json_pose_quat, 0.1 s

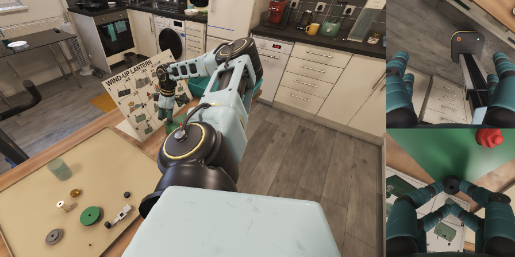R 254 -672 98, 15 2 -99, -9 100 1, 17, tips 18 -15 130, 19 18 131, -19 5 126, -19 -5 126. L 328 226 345, 0 0 -100, 0 -100 0, 112, tips 19 66 131, 19 -66 131, -19 -66 131, -19 66 131. Base. Head -83 44. Camera 60 -83 624, 9 -71 -69, -99 -12 0
{"right": {"position": [0.254, -0.672, 0.098], "rotation": [0.076, -0.044, 0.996, 0.009], "gripper": 0.017, "thumb": [0.018, -0.015, 0.130], "index": [0.019, 0.018, 0.131], "middle": [-0.019, 0.005, 0.126], "ring": [-0.019, -0.005, 0.126]}, "left": {"position": [0.328, 0.226, 0.345], "rotation": [0.000, -1.000, 0.000, 0.000], "gripper": 0.112, "thumb": [0.019, 0.066, 0.131], "index": [0.019, -0.066, 0.131], "middle": [-0.019, -0.066, 0.131], "ring": [-0.019, 0.066, 0.131]}, "base": [0.000, 0.000, 0.000], "head": [-1.450, 0.767]}

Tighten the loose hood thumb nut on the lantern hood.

{"right": {"position": [0.256, -0.674, 0.099], "rotation": [0.077, -0.011, 0.997, 0.003], "gripper": 0.002, "thumb": [0.018, 0.014, 0.114], "index": [0.019, -0.026, 0.099], "middle": [-0.019, -0.023, 0.105], "ring": [-0.019, 0.023, 0.105]}, "left": {"position": [0.328, 0.226, 0.344]}, "head": [-1.448, 0.766]}
